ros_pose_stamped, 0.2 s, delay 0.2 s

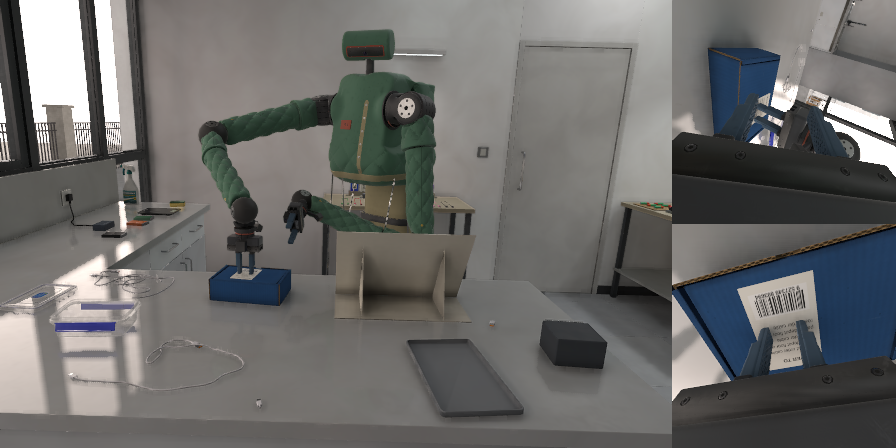R 759 27 86, 0 0 -100, -53 84 0, 30. L 578 56 190, 77 48 -42, 35 22 91, 60. Base. Camera 1652 1192 590, -74 -63 -23, -65 76 2
right_pose: {position: {x: 0.7588, y: 0.0273, z: 0.0863}, orientation: {x: -0.278, y: 0.960, z: 0.001, w: 0.003}}
right_gripper: {position: 0.0302}
left_pose: {position: {x: 0.5784, y: 0.0556, z: 0.1896}, orientation: {x: 0.409, y: 0.737, z: 0.470, w: 0.263}}
left_gripper: {position: 0.0603}
base: {forward: 0.0000, left: 0.0000, turn_left: 0.000}

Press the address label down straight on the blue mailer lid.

right_pose: {position: {x: 0.7553, y: 0.0242, z: 0.0920}, orientation: {x: -0.278, y: 0.960, z: 0.000, w: 0.001}}
left_pose: {position: {x: 0.5710, y: 0.0639, z: 0.1952}, orientation: {x: 0.407, y: 0.738, z: 0.470, w: 0.262}}
base: {forward: 0.0000, left: 0.0001, turn_left: 0.000}
